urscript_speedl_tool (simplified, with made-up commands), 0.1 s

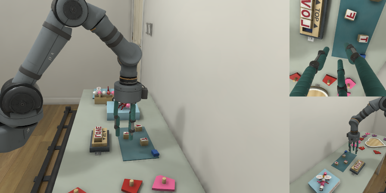R -51 421 792, -1 100 0, 42 1 91, 50. Camera 508, 2 32 95, 100 -5 0

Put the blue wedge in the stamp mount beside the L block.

speedl(in_tool([-0.068, 0.024, 0.009, -0.04, 0.02, 1.33]), a=5)
rq_move(156)
